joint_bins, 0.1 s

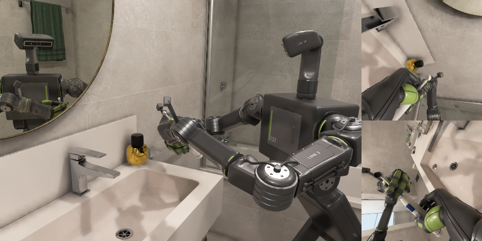R joints 23 58 -17 104 133 -72 51, 388 -182 177, -48 87 10, 71 46 -53, 19, tips 16 30 124, 21 64 126, 4 63 125, -12 62 121, -28 60 110. L joints 77 17 -72 90 -62 35 -103, 436 -185 258, -56 -83 9, -69 52 50, 0, tips 16 -49 122, 24 -51 126, 5 -43 122, -10 -43 56, -22 -42 51. Torso joints 409. Camera 733 794 509, -30 -92 -24, -95 31 2

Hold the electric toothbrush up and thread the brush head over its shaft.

128 128 128 128 128 128 128 11 128 128 128 128 128 128 128 128 128 128 128 128 128 128 128 128 128 128 128 128 128 128 0 128 128 128 128 128 128 128 128 128 128 128 128 128 128 128 128
